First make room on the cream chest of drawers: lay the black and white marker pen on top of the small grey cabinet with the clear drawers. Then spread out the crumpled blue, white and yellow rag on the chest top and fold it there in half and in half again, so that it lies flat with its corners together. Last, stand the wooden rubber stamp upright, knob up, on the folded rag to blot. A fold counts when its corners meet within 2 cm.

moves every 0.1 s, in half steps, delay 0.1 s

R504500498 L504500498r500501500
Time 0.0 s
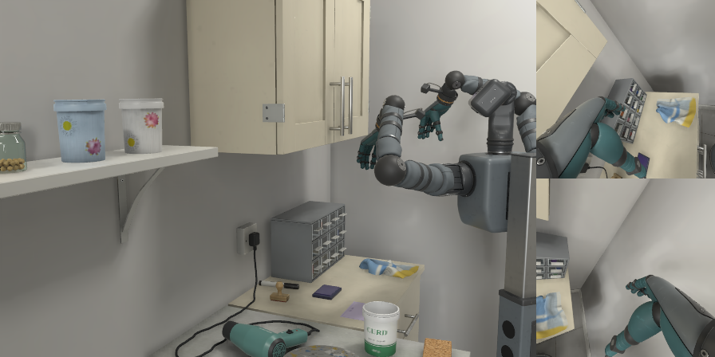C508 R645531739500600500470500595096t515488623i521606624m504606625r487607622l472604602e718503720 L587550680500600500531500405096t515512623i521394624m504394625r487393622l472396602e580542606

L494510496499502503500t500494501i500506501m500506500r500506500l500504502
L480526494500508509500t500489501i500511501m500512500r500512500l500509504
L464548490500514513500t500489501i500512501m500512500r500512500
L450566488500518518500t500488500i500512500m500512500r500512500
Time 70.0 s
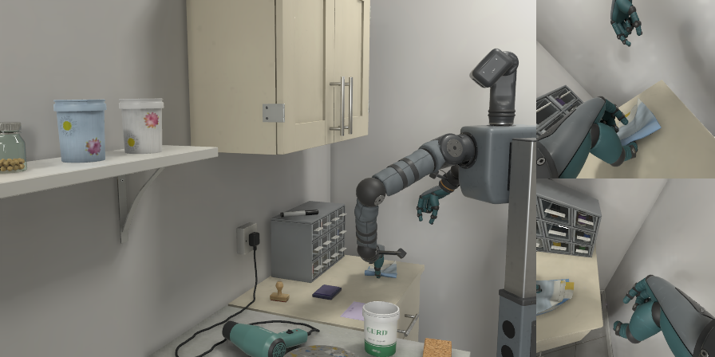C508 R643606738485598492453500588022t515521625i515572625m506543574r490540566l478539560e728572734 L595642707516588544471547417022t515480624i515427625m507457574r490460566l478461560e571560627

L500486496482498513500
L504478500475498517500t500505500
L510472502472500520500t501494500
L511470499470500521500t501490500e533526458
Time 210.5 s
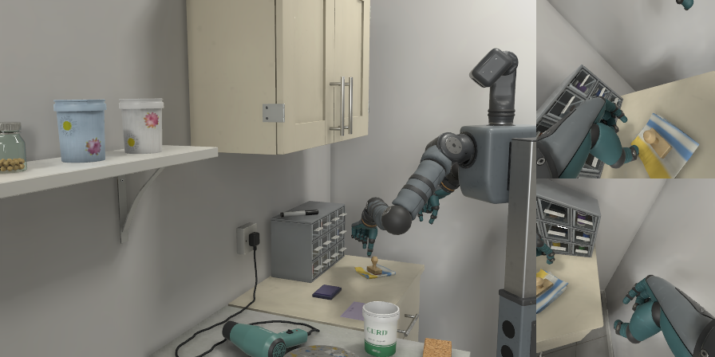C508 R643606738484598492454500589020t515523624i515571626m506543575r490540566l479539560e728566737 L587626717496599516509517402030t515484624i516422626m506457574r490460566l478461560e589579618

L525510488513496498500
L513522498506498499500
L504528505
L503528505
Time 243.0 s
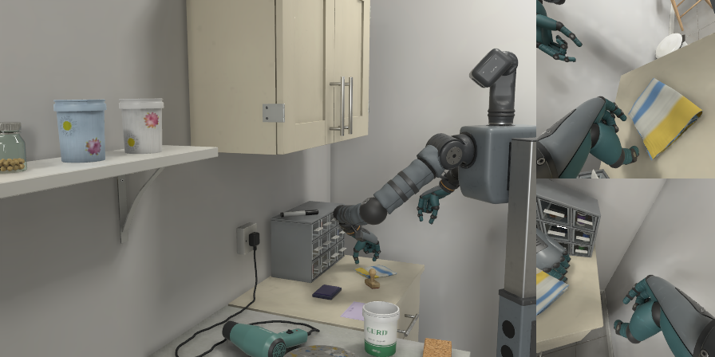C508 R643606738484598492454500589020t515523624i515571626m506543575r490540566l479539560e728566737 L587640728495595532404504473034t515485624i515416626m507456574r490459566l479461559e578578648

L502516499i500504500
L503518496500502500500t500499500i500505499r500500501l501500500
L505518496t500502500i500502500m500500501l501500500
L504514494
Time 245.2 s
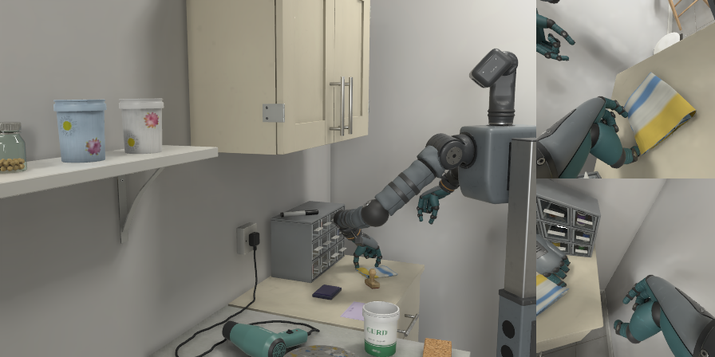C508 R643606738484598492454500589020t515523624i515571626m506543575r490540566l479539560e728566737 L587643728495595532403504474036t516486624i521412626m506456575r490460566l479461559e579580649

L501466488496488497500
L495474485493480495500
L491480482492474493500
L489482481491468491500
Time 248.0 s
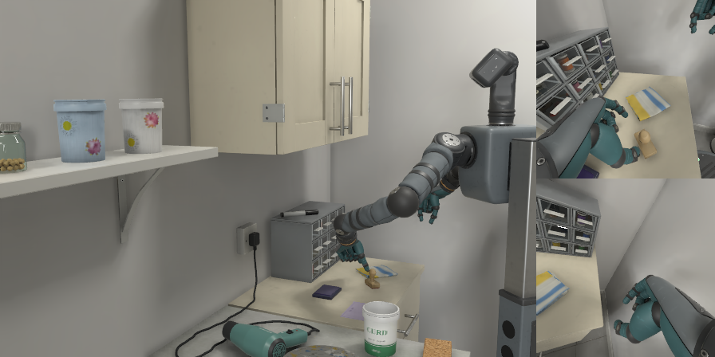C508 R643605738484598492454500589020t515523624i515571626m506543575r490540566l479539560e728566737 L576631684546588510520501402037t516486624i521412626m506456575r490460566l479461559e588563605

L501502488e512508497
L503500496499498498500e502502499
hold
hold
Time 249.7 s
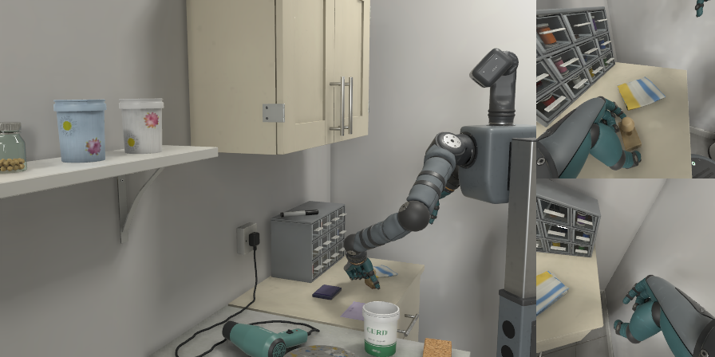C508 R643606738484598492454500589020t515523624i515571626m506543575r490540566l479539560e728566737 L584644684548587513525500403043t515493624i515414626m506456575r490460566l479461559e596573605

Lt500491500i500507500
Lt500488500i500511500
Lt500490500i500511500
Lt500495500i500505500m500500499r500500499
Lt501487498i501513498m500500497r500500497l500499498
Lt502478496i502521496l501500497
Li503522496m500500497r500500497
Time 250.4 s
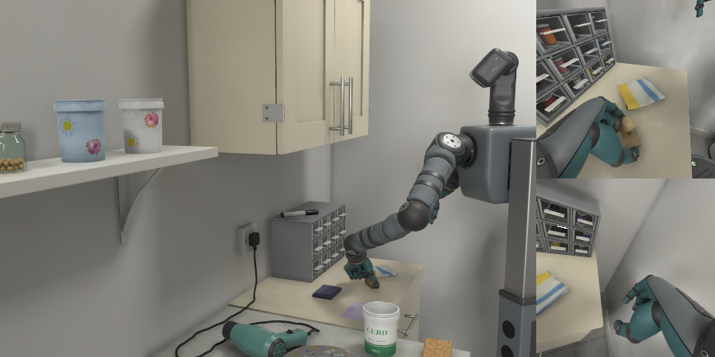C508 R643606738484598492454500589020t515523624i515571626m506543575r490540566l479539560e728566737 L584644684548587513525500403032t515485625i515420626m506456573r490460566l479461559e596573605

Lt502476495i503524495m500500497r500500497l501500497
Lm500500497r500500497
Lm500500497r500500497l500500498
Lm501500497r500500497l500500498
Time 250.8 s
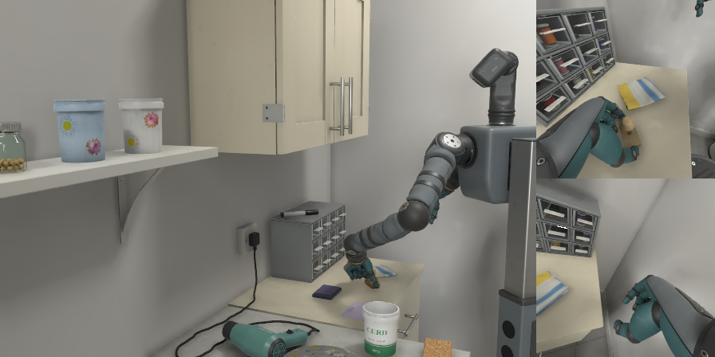C508 R643606738484598492454500589020t515523624i515571626m506543575r490540566l479539560e728566737 L584644684548587513525500403030t515484624i516421626m506456569r490460561l479461555e596573605

hold
Lm500500497r500499497l500499498
hold
Lm500500497
hold
L502496499m500499498r500499499l500499499
L502480499
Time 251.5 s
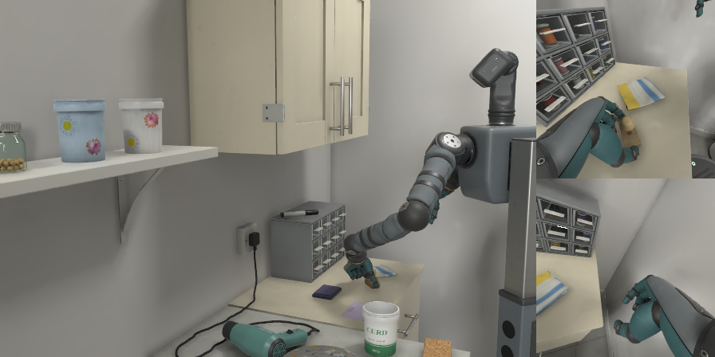C508 R643606738484598492454500589020t515523624i515571626m506543575r490540566l479539560e728566737 L584644684548587513525500403030t515484624i516421626m506456564r490459558l479460552e596573605

L505462502
L511456514t502476495r499499499l500499499
L519462535500498500500e473476504
L529476559500496500500
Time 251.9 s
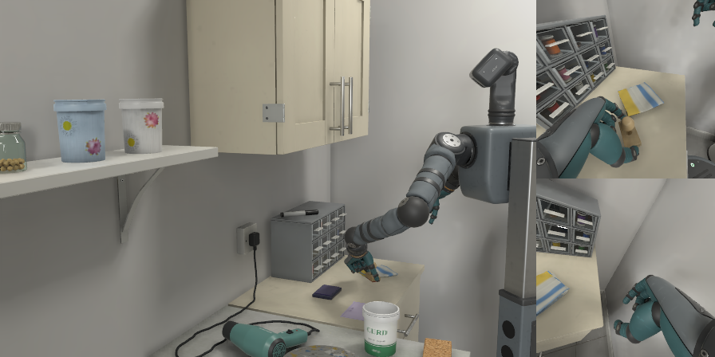C508 R643606738484598492454500589020t515523624i515571626m506543575r490540566l479539560e728566737 L584638686548587513525500403031t515484624i516421626m506455563r490458557l478459551e594569604

L540490578
L544494587500496500500
L544494587e475532554
L544494587502496499500e496552557
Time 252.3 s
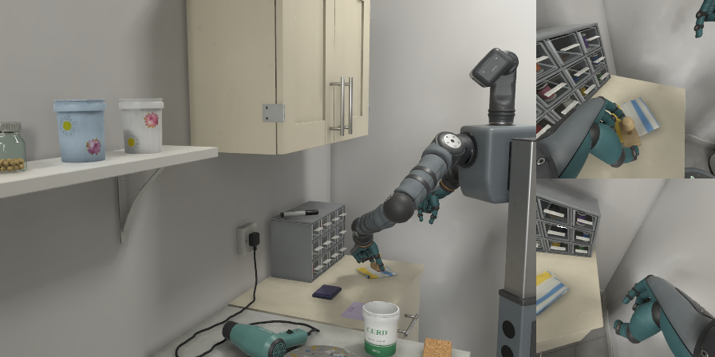C508 R643606738484598492454500589020t515523624i515571626m506543575r490540566l479539560e728566737 L592635701548587513527500404031t515484624i516421626m506455563r490458556l478458551e586568611

L543496584502494499500e512562558
L535502568
L525510548
L515520526500498500500
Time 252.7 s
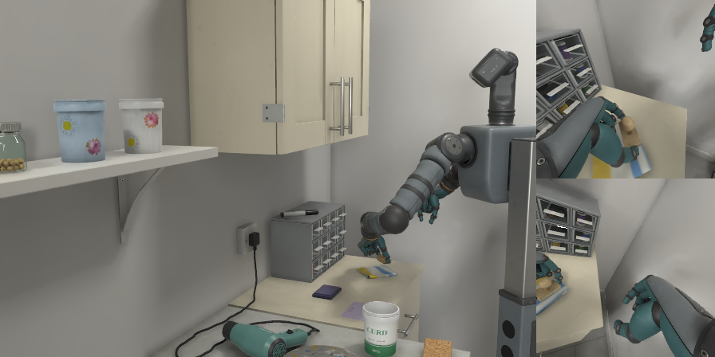C508 R643606738484598492454500589020t515523624i515571626m506543575r490540566l479539560e728566737 L601635719547587515530500405031t515484624i516421626m506455563r490458556l478458551e587580623

L508524512
L504514503
L504504498
hold
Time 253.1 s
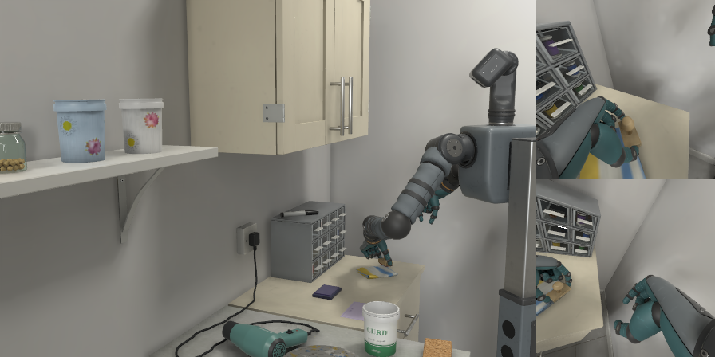C508 R643606738484598492454500589020t515523624i515571626m506543575r490540566l479539560e728566737 L603639723548587515531500405031t515484624i516421626m506455563r490458556l478458551e589584627

hold
L500504496
L497508495
L498510496
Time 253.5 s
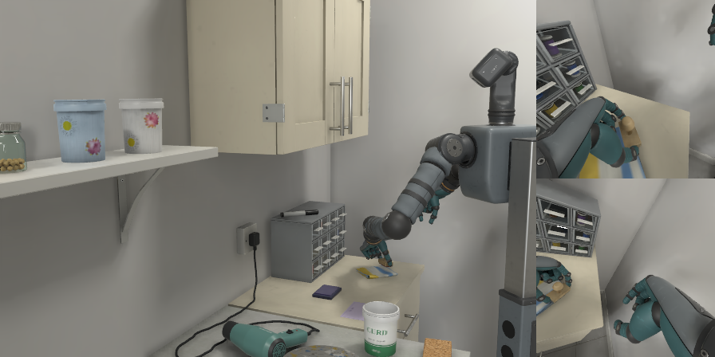C508 R643606738484598492454500589020t515523624i515571626m506543575r490540566l479539560e728566737 L603639723547587515531500405031t515484624i516421626m506455563r490458556l478458551e590584627

L501506497
L501504497
hold
L499502498
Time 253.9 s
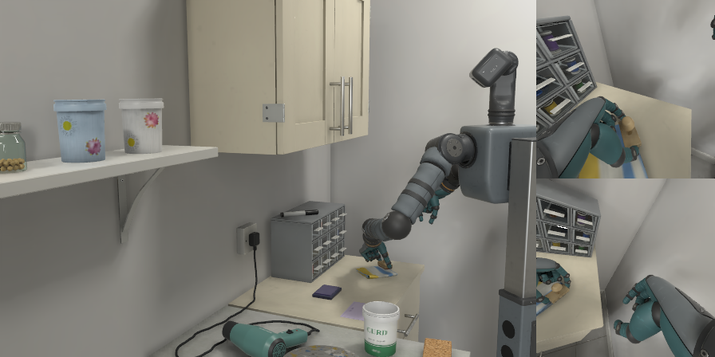C508 R643606738484598492454500589020t515523624i515571626m506543575r490540566l479539560e728566737 L602641722547587515531500405031t515484624i516421626m506455563r490458556l478458551e590584627

hold
L499500498
L498500496
L498502496
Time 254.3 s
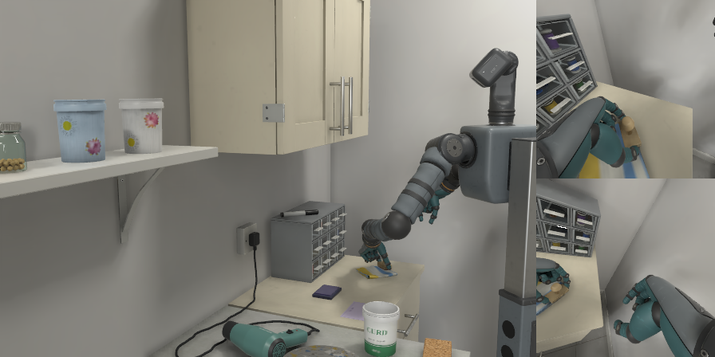C508 R643606738484598492454500589020t515523624i515571626m506543575r490540566l479539560e728566737 L602642722548587515531500405031t515484624i516421626m506455563r490458556l478458551e589584627

L499504498
hold
L502502499
L502504499
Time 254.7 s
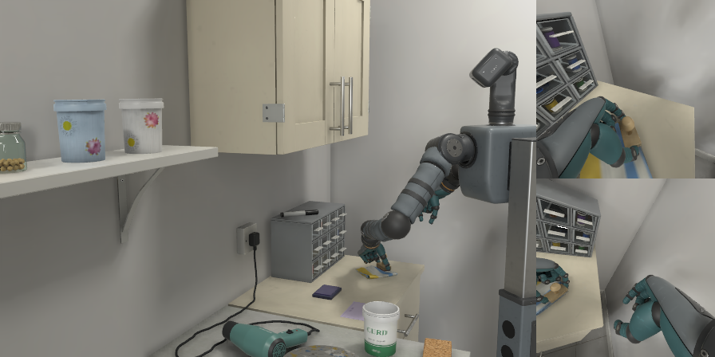C508 R643606738484598492454500589020t515523624i515571626m506543575r490540566l479539560e728566737 L601642722547587515531500405031t515484624i516421626m506455563r490458556l478458551e589584627

L502506499
hold
hold
hold
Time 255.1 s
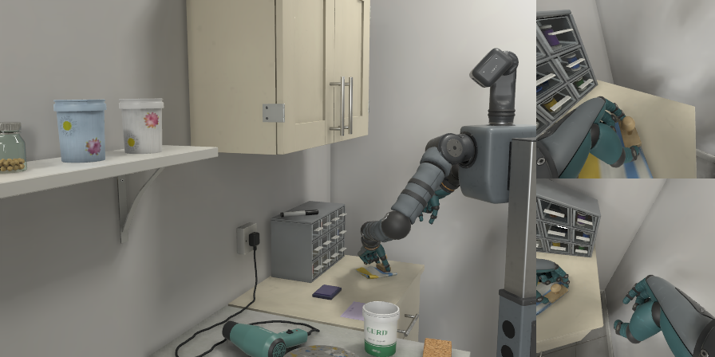C508 R643606738484598492454500589020t515523624i515571626m506543575r490540566l479539560e728566737 L601643722548587516531500405031t515484624i516421626m506455563r490458556l478458551e589584627

Lt503476495r500499500
hold
hold
hold
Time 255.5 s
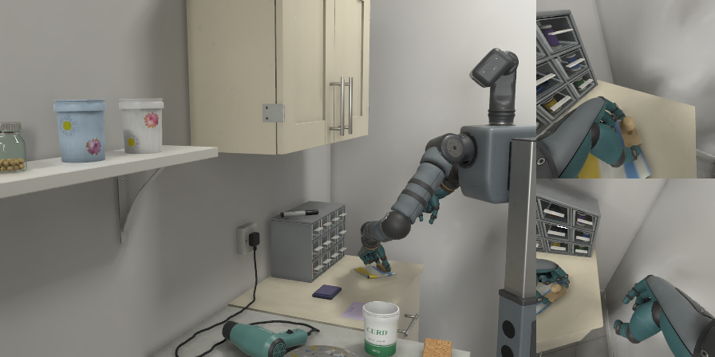C508 R643606738484598492454500589020t515523624i515571626m506543575r490540566l479539560e728566737 L601643722547587515531500405031t516484624i516421626m506455563r490457556l478458551e589584627

hold
hold
hold
hold
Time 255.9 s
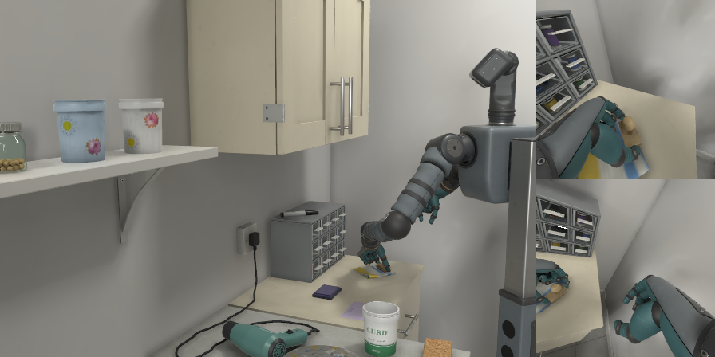C508 R643606738484598492454500589020t515523624i515571626m506543575r490540566l479539560e728566737 L601644722547587515531500405031t516484624i516421626m506455563r490457556l478458551e589584627

hold
hold
hold
hold
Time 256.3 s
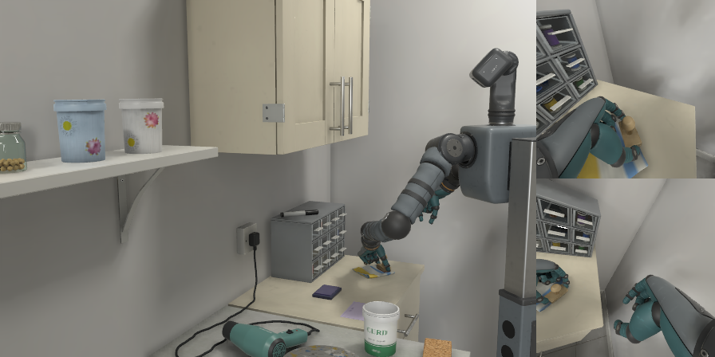C508 R643606738484598492454500589020t515523624i515571626m506543575r490540566l479539560e728566737 L601644722547587515531500405031t516484624i516421626m506455563r490457556l478458551e589584627

Lt501484497i501516497
Lt500496500i500504500
Lt500501500i500499500
Lt500501500i500499500
Lt500501500i500498500
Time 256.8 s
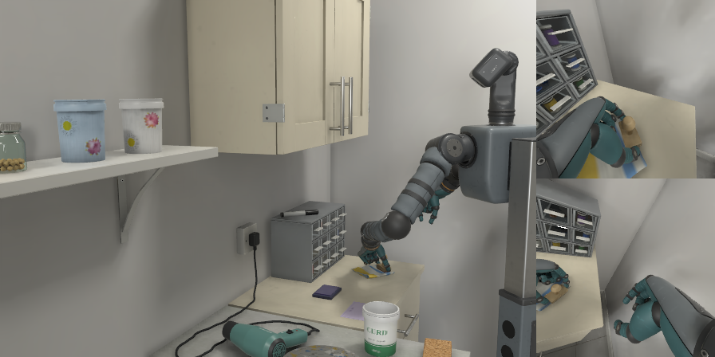C508 R643606738484598492454500589020t515523624i515571626m506543575r490540566l479539560e728566737 L601644722547587515531500405033t516486625i516420626m506455563r490457556l478458551e589584627

Lt500502500i500498500
Lt500504500i500496500
Lt500503500i500498500
Lm500501505r500502503l500502504
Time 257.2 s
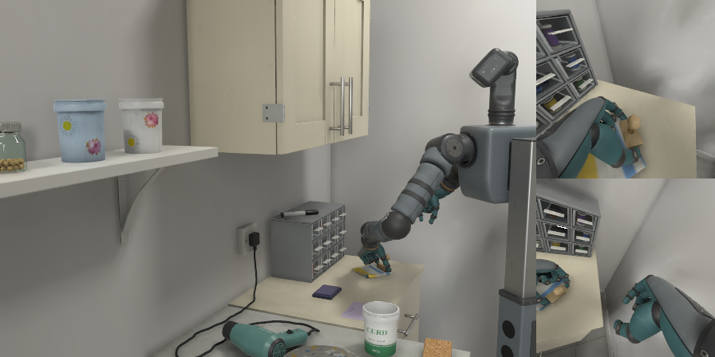C508 R643606738484598492454500589020t515523624i515571626m506543575r490540566l479539560e728566737 L601644722547587515531500405037t516488625i516417626m506455563r490457556l478458551e589584627

Lt499501500i500501500m500501506r500501503l500501503
Lm500500506r500502507l501502506
Lt499500500m500500506r500500504l501501503
L501496497m500500505r500500504l500500502
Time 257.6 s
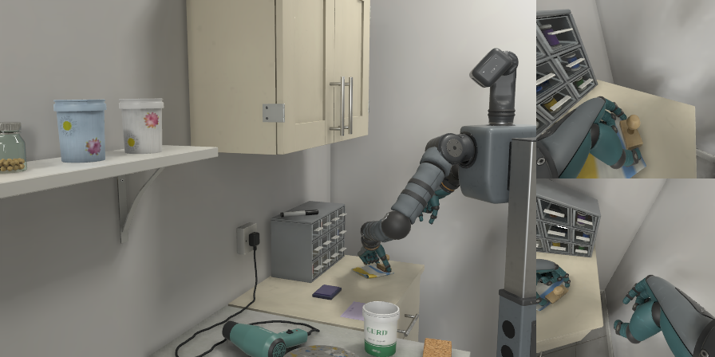C508 R643606738484598492454500589020t515523624i515571626m506543575r490540566l479539560e728566737 L601644722547587515531500405039t515490625i516417626m506456568r490458560l478460554e589584627

L496488497m500501504r500500502l500500502
L491476495r500500502
L485462492m500500501
L479452488r500500501l501500502
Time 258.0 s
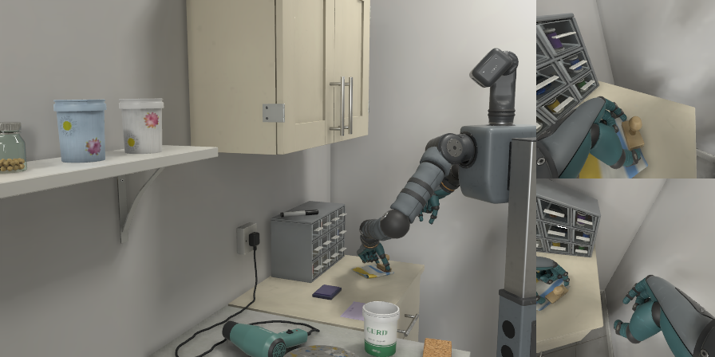C508 R643606738484598492454500589020t515523624i515571626m506543575r490540566l479539560e728566737 L600641722547587515531500405038t515490625i516417626m506457574r490459564l478461558e588583627

L474446483499500503500r500501501
L469444473498500505500
L466448452497500508500r500501501
L463456433495500513500e488440448
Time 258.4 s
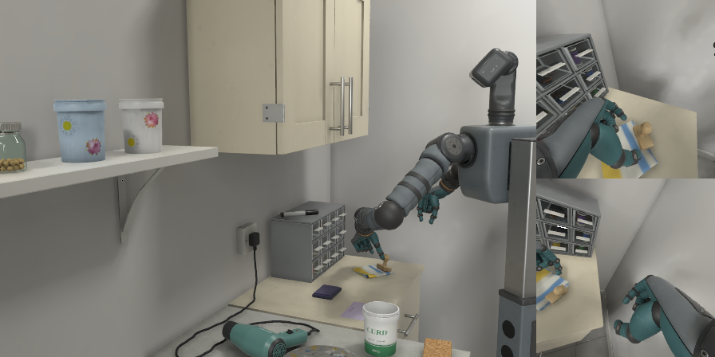C508 R643606738484598492454500589020t515523624i515571626m506543575r490540566l479539560e728566737 L593630718545588515531500405038t515490625i516417626m506456574r490459565l479461559e583574622

L461462423493502519500e505444440
L459466420493502519500e524460440
L462468421493502519500e549490441
L464472426493500519500e562514453
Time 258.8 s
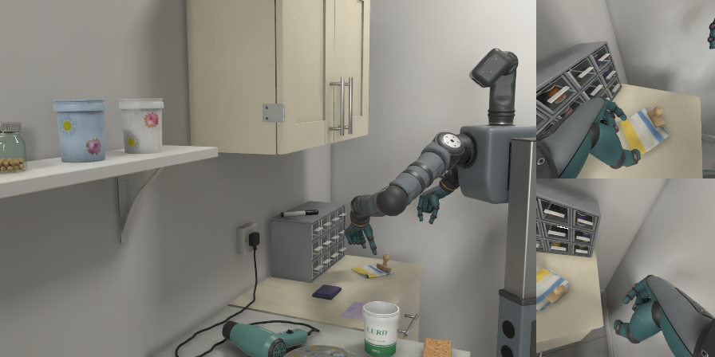C508 R643605738484598492454500589020t515523624i515571626m506543575r490540566l479539560e728566737 L584621703535593512530500405038t515490625i516417626m506456574r490460566l479461559e583563609

L472480442495500513500e554522470
L484488461495500509500e536520487
L494494483
hold
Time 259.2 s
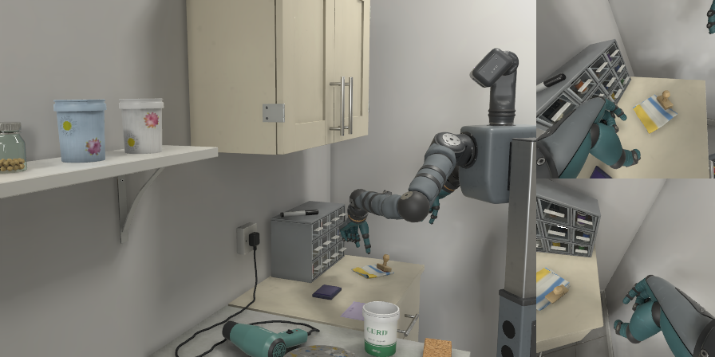C508 R643606738484598492454500589020t515523624i515571626m506543575r490540566l479539560e728566737 L577617690525597508530500405038t515490625i516417626m506456574r490460566l479461559e595566601

hold
L501500497
hold
hold
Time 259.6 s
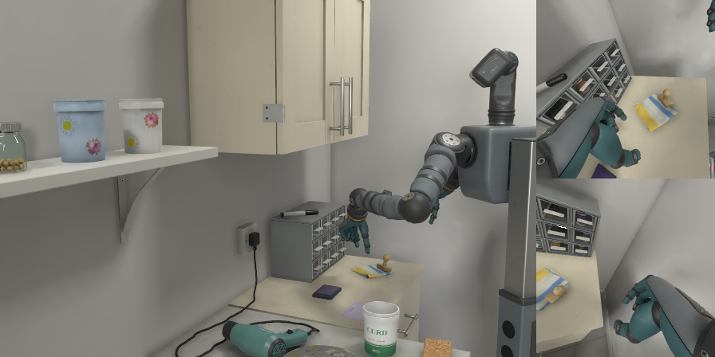C508 R643606738484598492454500589020t515523624i515571626m506543575r490540566l479539560e728566737 L576617690524597508530500405038t515490625i516417626m506456574r490460566l479461559e595566601

L516506519e498520514
L529512542e491532528
L542520564502500499500
L551526578501498497500
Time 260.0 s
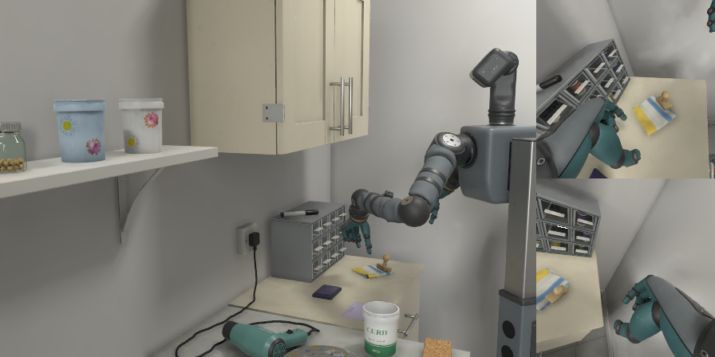C508 R643606738484598492454500589020t515523624i515571626m506543575r490540566l479539560e728566737 L579618694524597508530500405038t515490625i516417626m506456574r490460566l479461559e595570604

L556526584501498497500
L556526584
L552530571
L544530554502498499500
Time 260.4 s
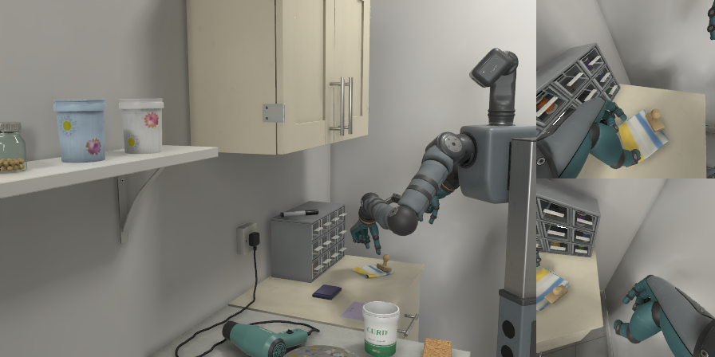C508 R643606738484598492454500589020t515523624i515571626m506543575r490540566l479539560e728566737 L590624712526596508531500405038t515490625i516417626m506456574r490460566l479461559e591580618

L536528538
L528524526
L517516512
hold
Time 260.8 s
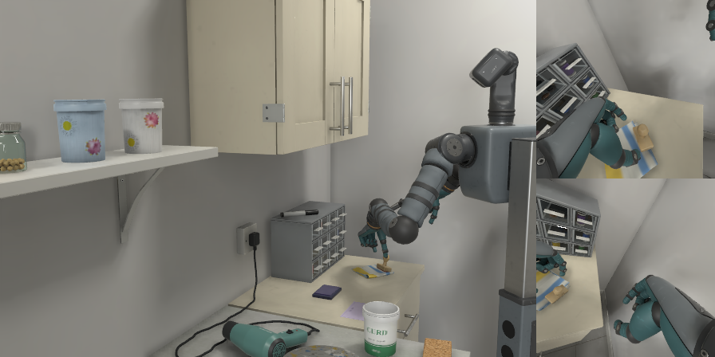C508 R643606738484598492454500589020t515523624i515571626m506543575r490540566l479539560e728566737 L598631721526596509532500405038t515490625i516417626m506456574r490460566l479461559e595588627

hold
hold
L504512500
L507528501
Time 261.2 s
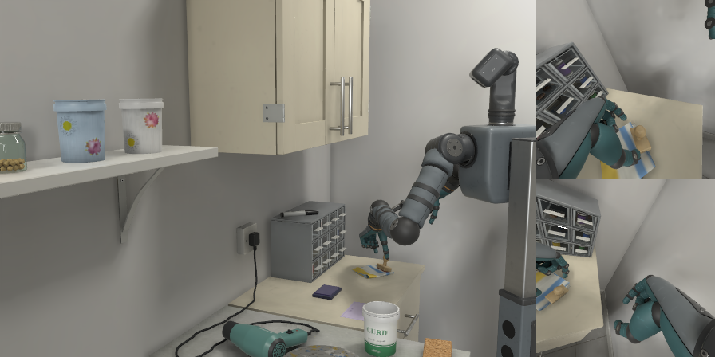C508 R643606738484598492454500589020t515523624i515571626m506543575r490540566l479539560e728566737 L599631722526596509532500405038t515490625i516417626m506456574r490460566l479461559e596588627

L509536500
L509536500
L510530502
L507522501
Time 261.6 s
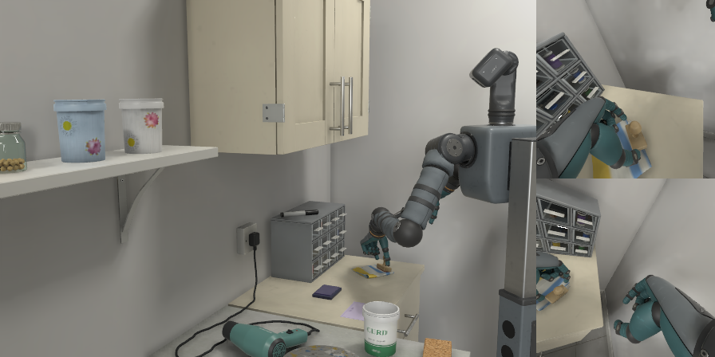C508 R643606738484598492454500589020t515523624i515571626m506543575r490540566l479539560e728566737 L600639722526596509532500405038t515490625i516417626m506456574r490460566l479461559e598590628

L507518501
L506514499
L504508500
hold
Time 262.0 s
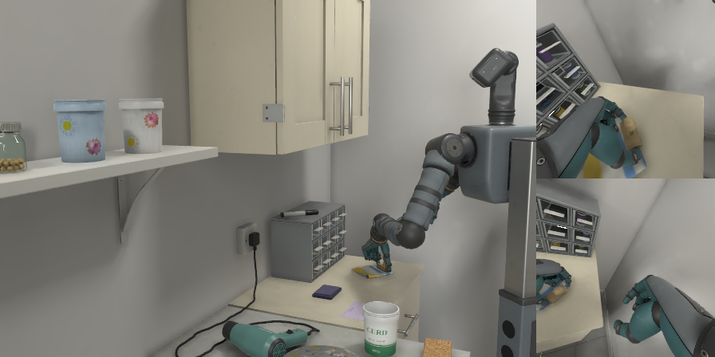C508 R643606738484598492454500589020t515523624i515571626m506543575r490540566l479539560e728566737 L601643723526596509532500405038t515490625i516417626m506456574r490460566l479461559e600591628

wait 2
Lt500495500i500505500
Lt500490500i500510500
Lt500495500i500505500
Lt501487498i501513498m500500497r500500497l500500498
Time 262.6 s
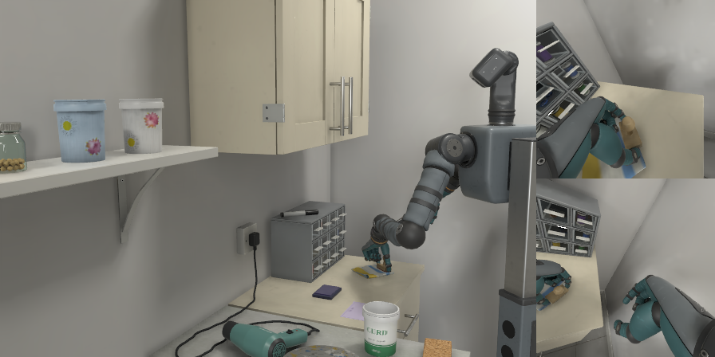C508 R643606738484598492454500589020t515523624i515571626m506543575r490540566l479539560e728566737 L601644723526596509532500405033t515487625i515420626m506456574r490460566l479461559e600592628

Lt501478496i502522496
Lt501476495i502524495m500500497r500500497l501500497
Lt501475495i502524495m500500497r500500497
Lm500500497r500500497l501499498
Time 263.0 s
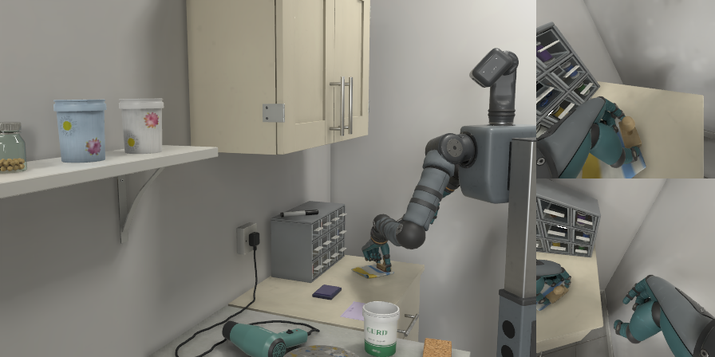C508 R643606738484598492454500589020t515523624i515571626m506543575r490540566l479539560e728566737 L601644723526596509532500405031t515485624i515422625m506456571r490460563l479461557e600592628

Lt502476495m500500497l500500498
Lm500500497r500500497l500500498
hold
Lm500500497r500499497l500499498
hold
Lm500500497l500499498
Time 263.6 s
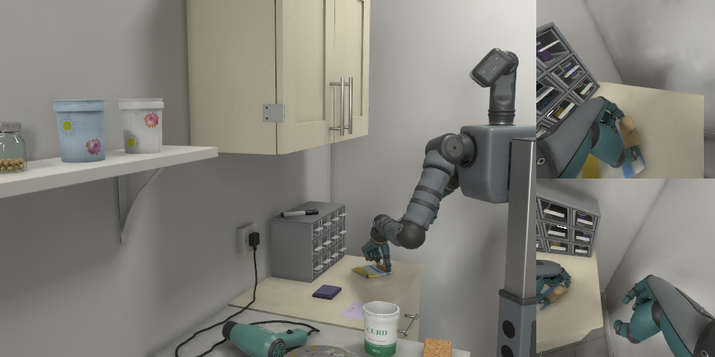C508 R643606738484598492454500589020t515523624i515571626m506543575r490540566l479539560e728566737 L601644723526596509532500405031t515485624i515422625m506456565r490460558l479460553e600591628

hold
L502490499m500499498r500499499l500499498
L502476499
L506470499501502497500
L516476501503502492500r499499499
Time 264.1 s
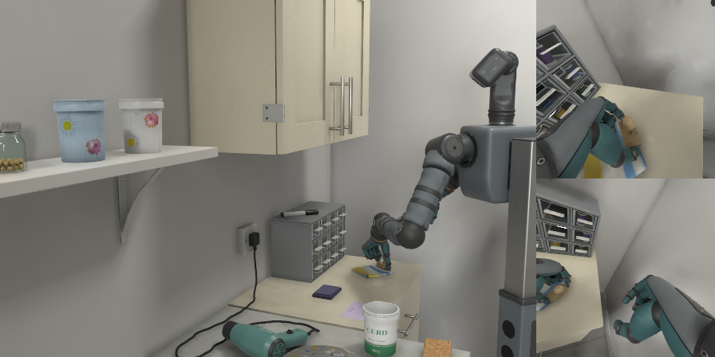C508 R643606738484598492454500589020t515523624i515571626m506543575r490540566l479539560e728566737 L601641723526596509532500405031t515485624i515422625m506455563r490459557l478458551e600591628

L529486506506500484500
L545498510508500476500
L547506511508500476500
L540508510507500479500
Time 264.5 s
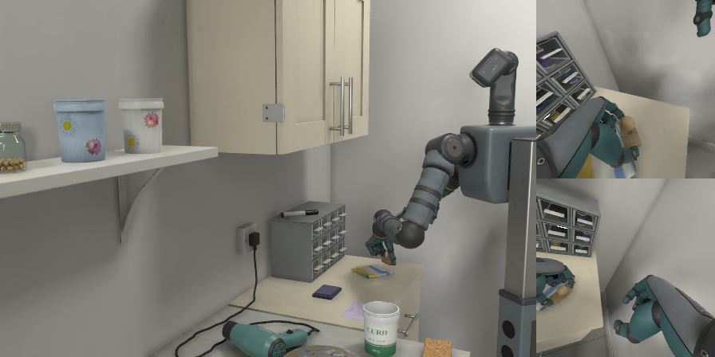C508 R643606738484598492454500589020t515523624i515571626m506543575r490540566l479539560e728566737 L608638724537592512531500405031t515485624i515422625m506455562r490458556l478458551e600591628

L528512507505500487500
L514518502504500494500
L506518499
L504520498
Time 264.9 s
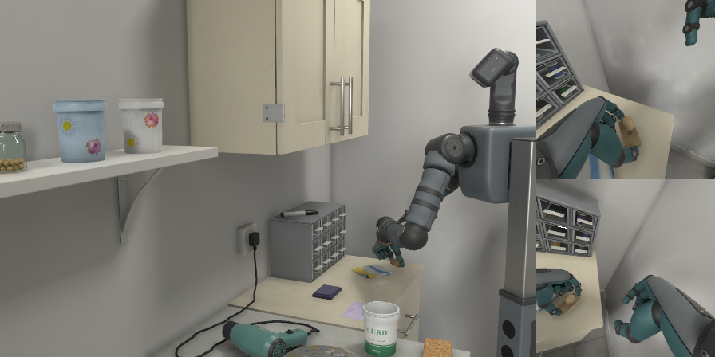C508 R643606738484598492454500589020t515523624i515571626m506543575r490540566l479539560e728566737 L614641726547587516531500405031t515485624i515422625m506455562r490458556l478458551e602592629

L502516499
L502506499
hold
hold
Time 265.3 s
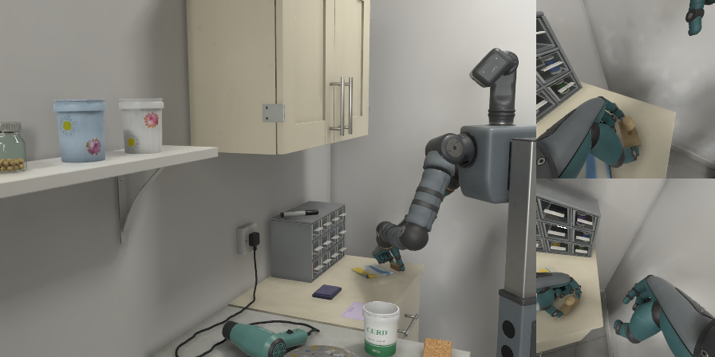C508 R643606738484598492454500589020t515523624i515571626m506543575r490540566l479539560e728566737 L614644726547587516531500405031t515485624i515422625m506455562r490458556l478458551e602593629

hold
Lt500488498i501512498
Lt500501500i500501500
Li500499500
Lt500501500i500498500
Lt500501500i500498500
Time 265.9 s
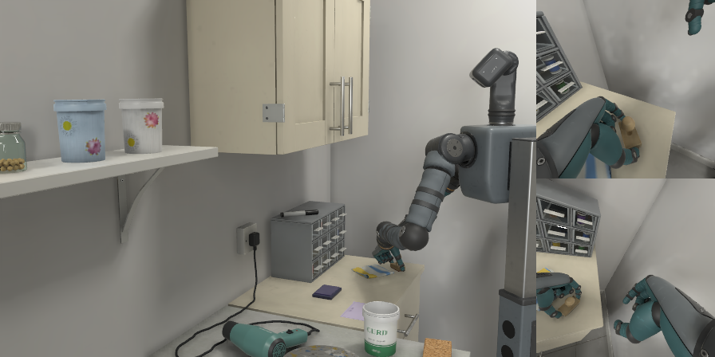C508 R643606738484598492454500589020t515523624i515571626m506543575r490540566l479539560e728566737 L614644726547587516531500405034t515487624i515420625m506455562r490458556l478458551e602593629

Lt500502500i500498500
Lt500504500i500496500m500501504r500500503l500501503
Li500497500m500501506r500501504
Lt500502500m500499507r501503504l501502506
